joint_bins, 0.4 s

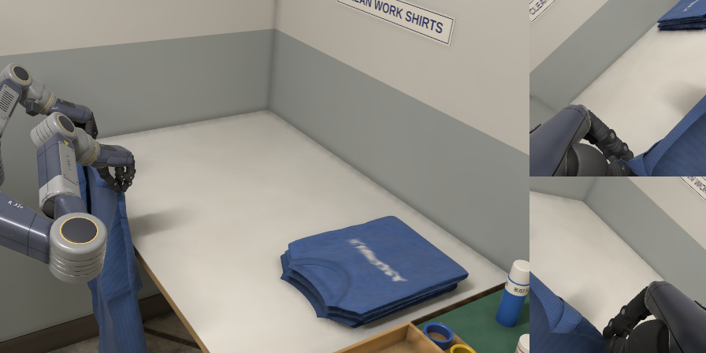R joints 39 78 -79 117 41 -81 61, 495 -78 962, 20 5 -98, 95 21 21, 0, tips 15 40 125, 24 50 126, 6 51 125, -10 43 56, -22 42 51. L joints -60 79 81 120 -39 -84 -67, 497 157 959, 21 -4 -98, -96 20 -21, 0, tips 14 -39 125, 25 -48 125, 6 -50 126, -10 -43 56, -22 -42 51. Torso joints 509. Base. Camera 53 -1300 1692, 50 72 -47, 84 -54 7

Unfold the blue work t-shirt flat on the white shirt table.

127 113 111 109 116 145 121 0 128 128 128 128 128 128 128 128 128 128 128 128 128 128 128 134 114 146 107 142 144 130 0 128 128 128 128 128 128 128 128 128 128 128 128 128 128 128 128 128 128 128
